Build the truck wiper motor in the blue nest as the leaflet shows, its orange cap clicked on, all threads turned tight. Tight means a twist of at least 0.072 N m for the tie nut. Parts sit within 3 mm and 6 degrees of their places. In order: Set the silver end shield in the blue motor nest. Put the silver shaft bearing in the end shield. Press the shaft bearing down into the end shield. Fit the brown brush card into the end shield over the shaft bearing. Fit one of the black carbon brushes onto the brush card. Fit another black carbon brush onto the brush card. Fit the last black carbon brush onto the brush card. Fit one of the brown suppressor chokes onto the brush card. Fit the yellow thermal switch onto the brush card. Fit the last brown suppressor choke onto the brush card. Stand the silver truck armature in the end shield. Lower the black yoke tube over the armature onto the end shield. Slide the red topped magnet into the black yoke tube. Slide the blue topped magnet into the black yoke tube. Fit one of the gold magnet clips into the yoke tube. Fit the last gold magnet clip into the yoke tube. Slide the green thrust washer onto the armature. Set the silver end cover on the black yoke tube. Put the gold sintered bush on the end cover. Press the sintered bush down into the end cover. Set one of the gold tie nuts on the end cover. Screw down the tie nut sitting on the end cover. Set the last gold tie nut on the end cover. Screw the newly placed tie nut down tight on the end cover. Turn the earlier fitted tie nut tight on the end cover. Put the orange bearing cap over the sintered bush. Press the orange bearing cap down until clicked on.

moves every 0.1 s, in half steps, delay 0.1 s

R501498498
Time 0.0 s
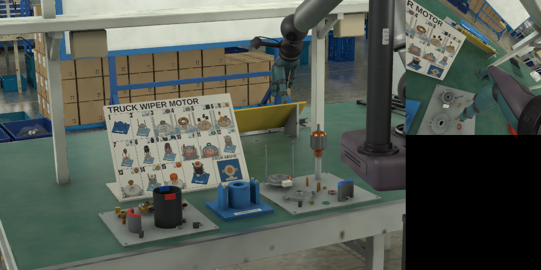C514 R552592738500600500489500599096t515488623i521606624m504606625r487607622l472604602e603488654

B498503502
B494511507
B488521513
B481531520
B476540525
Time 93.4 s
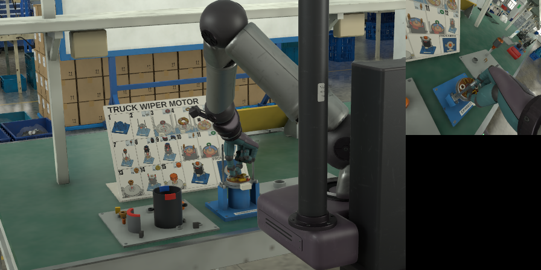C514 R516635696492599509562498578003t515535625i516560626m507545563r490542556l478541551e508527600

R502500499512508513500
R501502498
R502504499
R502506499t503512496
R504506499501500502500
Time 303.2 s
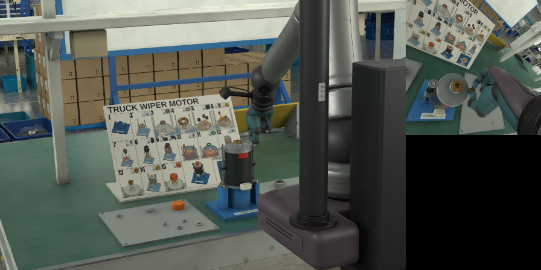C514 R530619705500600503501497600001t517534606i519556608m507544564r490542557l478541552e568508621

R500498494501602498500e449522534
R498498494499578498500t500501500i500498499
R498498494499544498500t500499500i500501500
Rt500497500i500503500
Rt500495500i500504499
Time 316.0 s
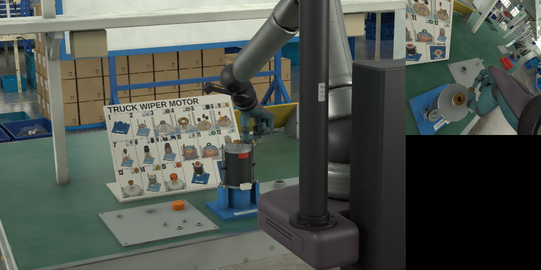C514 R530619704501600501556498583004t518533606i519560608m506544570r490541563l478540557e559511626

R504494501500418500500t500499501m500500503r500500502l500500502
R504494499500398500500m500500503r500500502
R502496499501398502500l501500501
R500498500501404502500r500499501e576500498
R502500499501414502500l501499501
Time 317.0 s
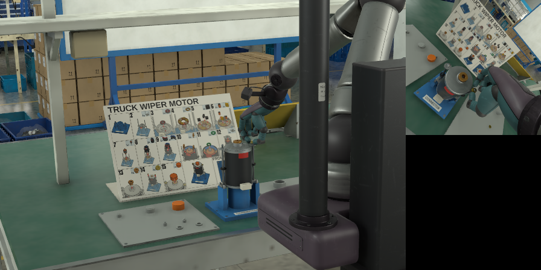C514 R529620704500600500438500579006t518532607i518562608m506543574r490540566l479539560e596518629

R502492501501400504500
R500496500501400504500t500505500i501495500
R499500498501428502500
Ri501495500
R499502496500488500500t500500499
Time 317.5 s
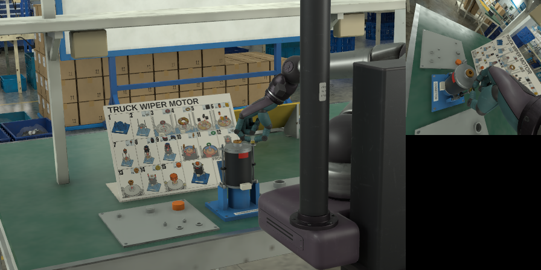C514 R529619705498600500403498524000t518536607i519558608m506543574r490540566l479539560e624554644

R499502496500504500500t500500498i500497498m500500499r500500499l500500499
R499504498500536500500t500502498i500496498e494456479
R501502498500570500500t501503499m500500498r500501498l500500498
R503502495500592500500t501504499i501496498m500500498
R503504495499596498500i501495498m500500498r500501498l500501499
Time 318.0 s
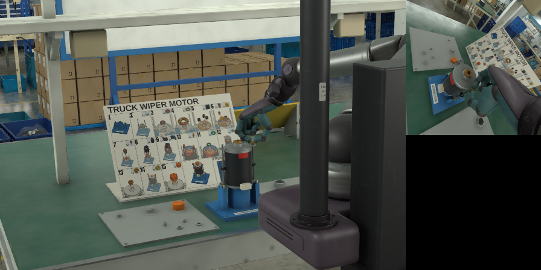C514 R529619705498600501411498546000t517536605i518557608m507544572r490540564l479539558e623548641

R500504494502588499500t501505498i501494497l500501499
R502502493502580499500m500500498r500500498e324360438
R502502493502574499500t501506498i501493498l500500499
R502500493500572500500t501507498i501493497e337428448
R502500493500572500500
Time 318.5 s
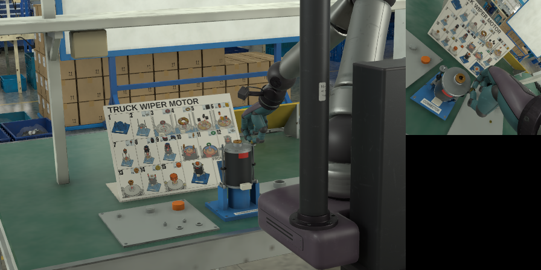C514 R530619705500600501457499590000t517535605i519557607m507544570r490541562l478540556e591514627

R500500494502574499500t502508497i502491496m500500499r500500499l501500499e389474472
R500500494502584499500
R500500494502594499500t502509496i502489495
R498500494502602499500
R498500494501600498500t501508496i501491495m500500499r500501499l500500499
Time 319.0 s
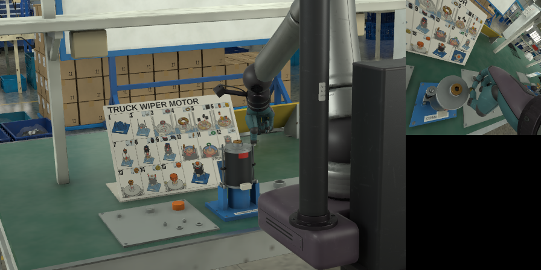C514 R530619704500600502519499598000t517536606i519557608m507544569r490541561l479540555e567508622

R498500494499572498500t501503498i501497498r500500499
R499500496499534498500t500499500i501501500m500500501r500500501l500500501
R499498498500474500500t500497501i500503500m500500501r500500501l500500501
R500496500500424500500t500496502i500504500e542484472
R504494499500398500500t500497500
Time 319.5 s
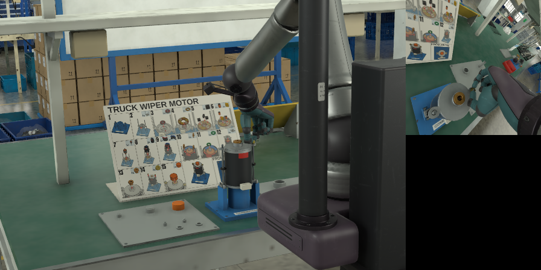C514 R529619704501600502545498589002t517534606i519559608m507544569r490541561l479540556e560510625

R504494499500396500500i499502500m500500502r500499502l500500501
R502498499500402500500m500500504r500500502l500500502
R500500500500412500500l501499503
R501500502501420502500m500500503r500500502e625532533
R501498502501426502500
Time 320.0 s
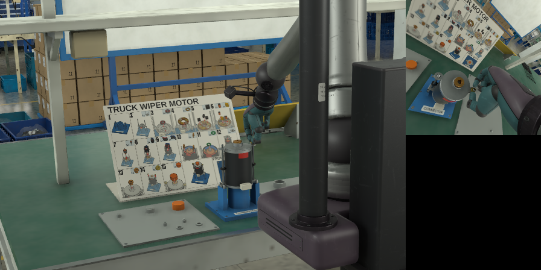C514 R529619704501600501472499596005t517532606i518562608m507543573r491541563l479539558e574509622

R502498501501422502500r499500502l500500501e692596560
R501496502501414502500
R503494503501408504500r500500501
R501492504501402504500
R500496500501400504500
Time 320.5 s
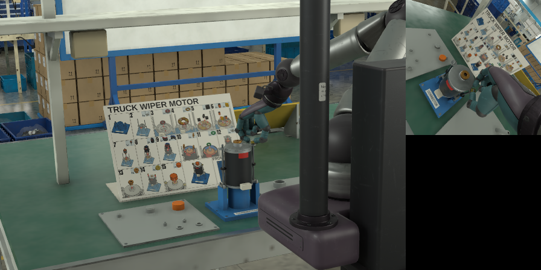C514 R529619705500600501420499560005t517532606i518562608m507543574r490540566l479539559e612531635

R499498498501424502500
R499500496501456502500
hold
hold
hold
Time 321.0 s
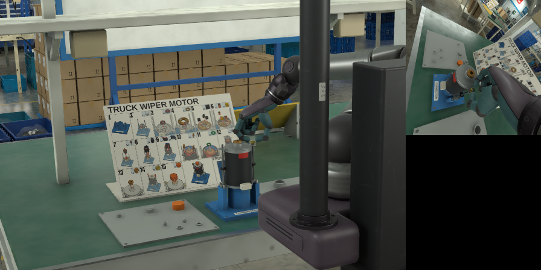C514 R529619705498600501402497521005t517532606i518562608m507543574r490540566l479539559e624556645

R499502498t500504501i500495500
hold
R499502498t500504500
R499502498500506500500t500498499i500499499
R499502498499536498500t501509494i502489493m500500499r500500499l500500499
R501502498499570498500t502512493i503487492m500500497r500500497l500500498e472394456
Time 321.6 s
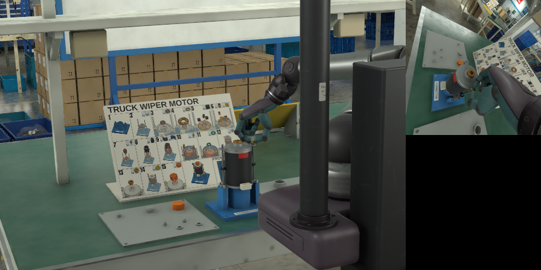C514 R529619705498600501403498522001t517535606i518558608m507543574r490540566l479539559e624556645

R503500495500590500500i502489494l501500497
R502502493500592500500t502512494i503488494m500500497r500500497
R500502494500586500500t502513493i503487493m500500497r500500497l500501498
R500502494502580499500i503486492l500501498
R502502493502576499500t502514492m500500498r500501498e318392439
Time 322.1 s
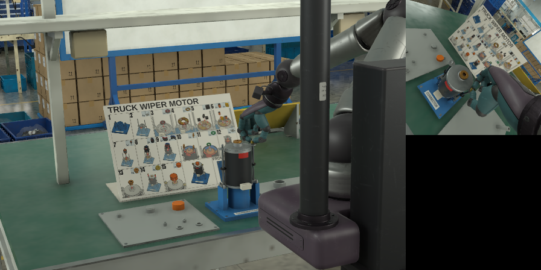C514 R529619705499600501433499574000t517535606i518557607m507544570r490540562l479539556e607525633

R502502493502574499500m500501498l500501498e339428448
R500500494500572500500t502515492i503485491r499501498
R500500494500574500500t502515491m500500498
R500500494500582500500t502516491i503484490
R500500494501594498500t503516490i503483489r500501499l500500499
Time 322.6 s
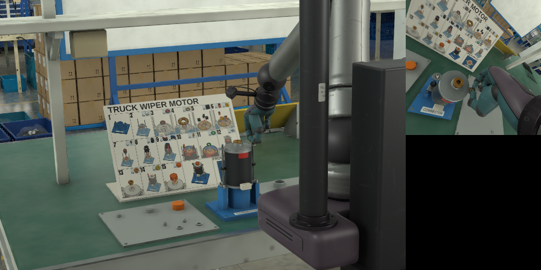C514 R530619705499600501484499599000t517536606i519557608m507544567r490542559l478541553e574509622

R500500494501602498500t503517490m500500499
R500500494501600498500t502514492i502485491
R498498494499572498500t501506497i501494497
R498498494499538498500t500499500i500501500m500500501r500499501l500500501
Rt500497501i499503500
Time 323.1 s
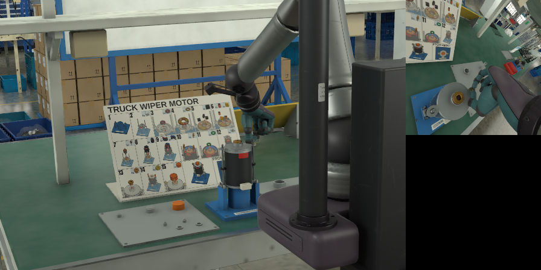C514 R530619704501600502552498586000t517536606i520557608m507544565r490542558l478541553e561511625

R501500496t500495501i499503499
Rt500497500
Ri500501500
hold
R502498499500494500500
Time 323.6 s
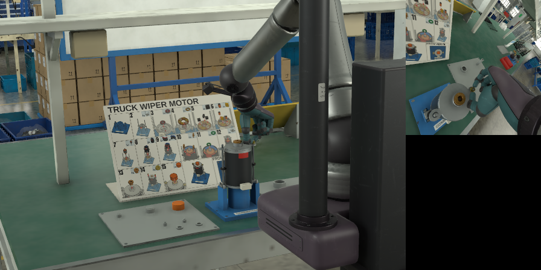C514 R530619704502600502556498583005t517532606i519561608m507544566r490541559l478541554e560511626

R502496499500460500500
R502494501500420500500i500501500m500500501
R504496499500400500500m500499504r500499503l500500502
R504496499501398502500t501500500m500500506r500498503
R502498499499404502500i499500500m499500505r500498503l501498503e574498497
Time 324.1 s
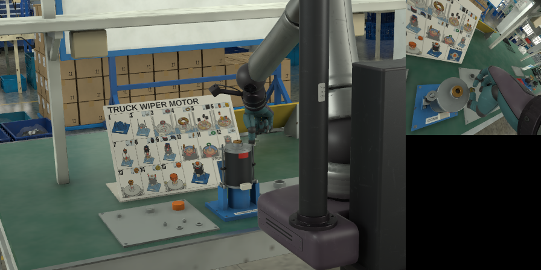C514 R529619704501600502514498599005t517532606i519562608m507543569r490541561l478541555e565509622

R502500499501412502500m499500504r500500502l501498503
R502500501501420502500r500500502l501499503
R502500501501422502500r500500502e662562548
R501498502501418502500r500500502l500500502
R501494502501412502500e707644569
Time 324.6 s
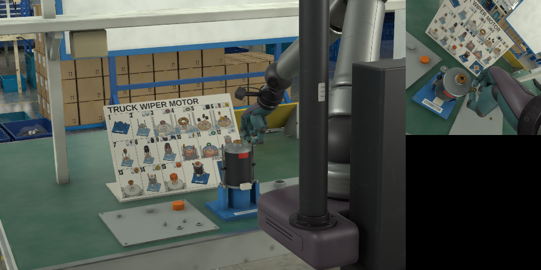C514 R529619704500600501450500587005t518532606i518562608m506543574r490539564l479539559e587513626

R501492502501408504500r500501501
R502494501501402504500
R501498502501400502500t500504500i501495500
R499500498501424502500t500505500
R497502497i501495500
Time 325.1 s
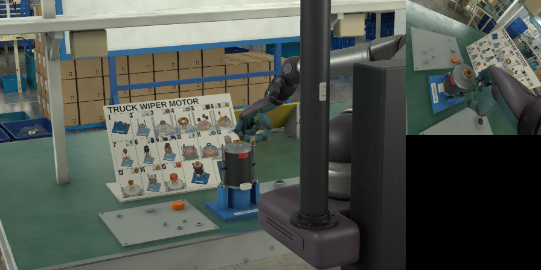C514 R529619705499600501405498532002t518534606i518560608m506543574r490540566l478539560e623548642

R499502496500486500500t500499500i500500499
R499502496500502500500t500501498i500496497r500500499l501500499
R499504498500532500500i500496498m500500499l501501498e495462481
R501502498500568500500t501502499m500500498r500500498
R503502495499588498500t501503499m500500498l500500498
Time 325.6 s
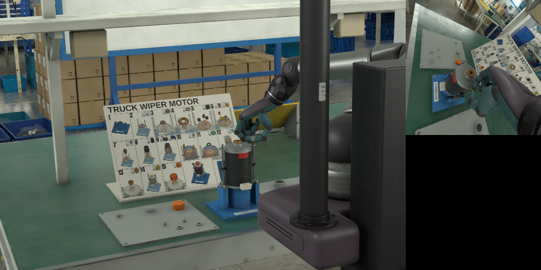C514 R529619705498600500405498532000t517535605i519557607m506543573r490540565l479539558e624554644

R503502495499592498500t501504499i501496499m500501498r500500498l500500498
R503502495502588499500t501504499i501495498m500501498e352334436
R503502495502580499500t501505498i501494498r500501498
R502502493502574499500t501506498m500500499
R502500493500572500500i501493498e330418446
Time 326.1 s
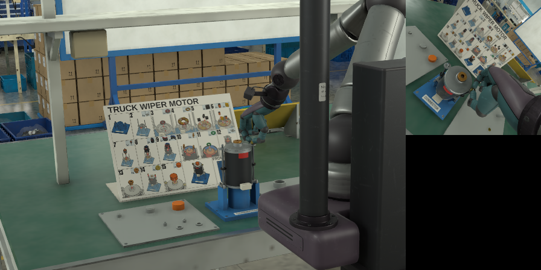C514 R529619705500600501445499584000t517535605i519557607m506544570r490541562l479540556e600520631

R502500493500572500500t501507497i501493497l500500499
R502500493502574499500i501492497m500500499e383470467
R502500493502582499500t501508497i501491496
R502500493502592499500
R502500493502600499500t502509496i502490495m500500499r500500499
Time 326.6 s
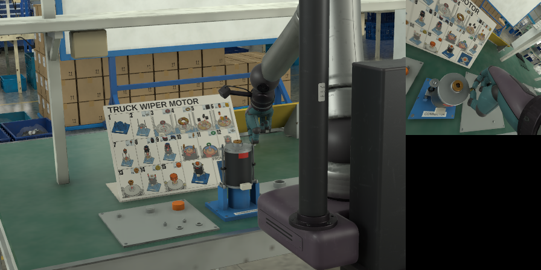C514 R530619704499600501501499600000t517536606i518557608m506544569r490541561l479540555e570508621

R500500494501602498500l500501499
R500500494499580498500t501504498i501495498
R500500494499544498500t500499500i500501500m500500501r500500501l500500501
Rt499497500i499503500r500500501l500499501
R501500496t499495502i499504500
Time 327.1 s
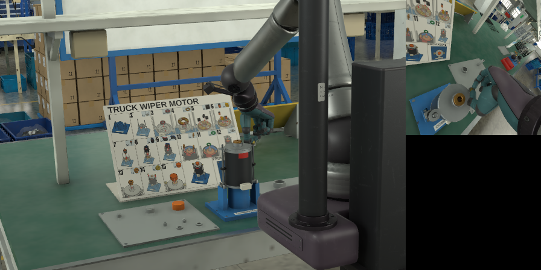C514 R530619704501600502556498583000t518536606i519558608m506544569r490541561l478540555e559511625

Rt500497500
hold
Ri500501499m500500501r500500501l501500501
Rm500500502r500500502l501500502
R502496499500470500500m500500502
R502496501500428500500m500500502r500500502l500500502e541482475
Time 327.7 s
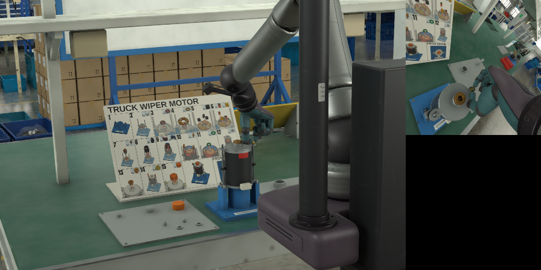C514 R529619704501600502555498583005t518533606i518562607m506544571r490541563l479539557e559511626

R504494501500400500500t500499500m500500502r500500502l500500502
R504496499500396500500m500500502
R502498499501402502500t500499501m500500502r500499501
R500498500501412502500r500499501
R502500501501420502500e619528528
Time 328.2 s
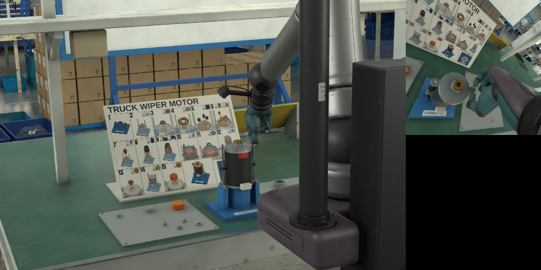C514 R529619704501600501487499599006t518532606i518562607m506544573r490540565l479539559e569508621

R502500501501424502500
R502498501501422502500
R501494502501416502500
R501492502501410504500
R501494502501402504500
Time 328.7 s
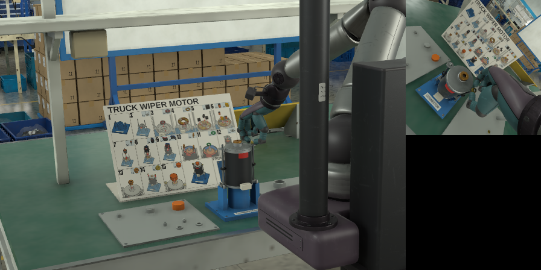C514 R529619704500600501432500573007t518532607i518562607m506544574r490540566l479539559e602521631

R501496502501396504500e608694572
R500498500501416502500
R499500498501450502500
hold
hold
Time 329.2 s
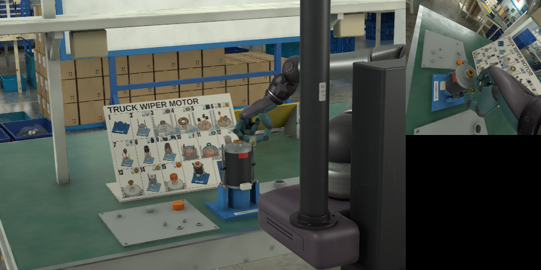C514 R529619705498600500403498522007t518532607i518562607m506544574r490540566l479539559e624555644

hold
hold
R499500498t500505500i501495501
R499500498
R499502498i501495500
R499502498500506500500t500499499i500499499
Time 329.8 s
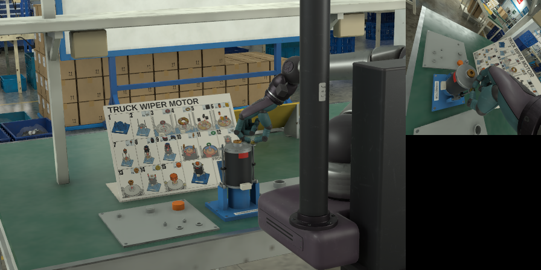C514 R529619705498600500402498522001t518535607i519558608m506544574r490540566l479539559e624556645

R499502498500536500500t501508495i502490494m500500499r500500499l500500499e494454479
R501502498499570498500t503519488i504481487m500500497r500500497l500500497
R503500495499588498500t504526481i505476480
R500502494500592500500t503524483i504477482m500500497r500500497l501501497
R500502494502586499500t503523484i505477483m500500497r500500497
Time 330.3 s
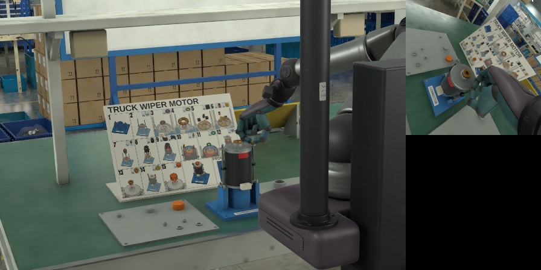C514 R529619705499600500419499558000t518536606i519557608m506544571r490540563l478540557e619541639

R500504494502580499500t503522486i505478485m500500497r500500497l501501498e326360437
R500502494502574499500t502520487i504480486m500500497r500500497l500500498
R502502493500572500500t502518489i504481488m500500497r500500497l500500498
R502502493500572500500t502515490i504483489m500500497l500500498e356450456
R500500494500574500500t502514492i503484491m500500497r499501498l500501498
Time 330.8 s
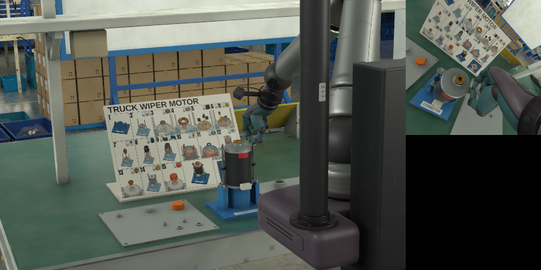C514 R530619705499600501466499594000t518536606i519557608m506544566r491540558l479541553e584512625

R500500494502582499500t502513492i503485491
R500500494501592498500t502513493i503486492m500501498r500501499l500501499
R500500494501600498500t501512493r500502499e440512522
R500500494501602498500t501510494i502488493r500501499
R500500494500576500500t500504498i501495498
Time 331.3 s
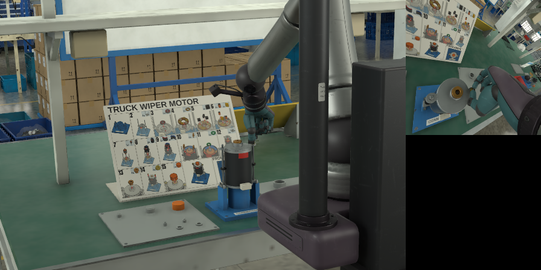C514 R530619704500600502533498594000t518536606i518557608m506545563r490542556l478542551e564509622

Rt500499500i500501500m500499501r500499501
R499498496500480500500t500497500i499503500
R501496498499428498500t500495502i499504500
R502494499499400498500t500497500
R504496501500396500500e560488478
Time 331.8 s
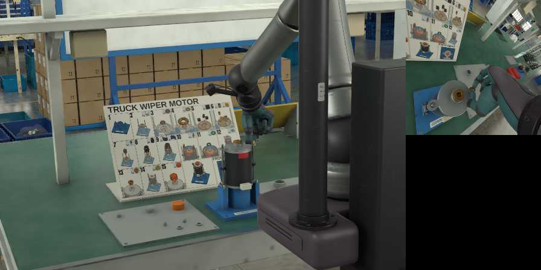C514 R529619704501600502532498595004t518533607i518561608m506544564r490541557l478542551e562509623

R502498501500402500500i500501499m500500504r500500503l501498502
R502500499501412502500t500499500m500500506r500499504l500499503
R501500502501420502500m500499507l500498506
R501500502501424502500m500500506r500500505e656554547
R501498502501422502500m500500502l500500503
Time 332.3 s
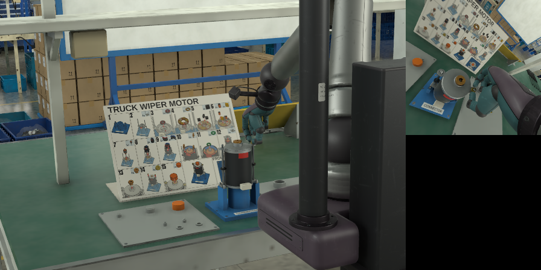C514 R529619704500600501462499593006t518532606i518562608m506543571r490540561l478540556e578510623

R501494502501416502500m500500502r500501503l500500502
R502492501501408504500m500500502r500500502
R503494503501402504500
R502496501501398504500l501500501e602692572
R500498500501420502500
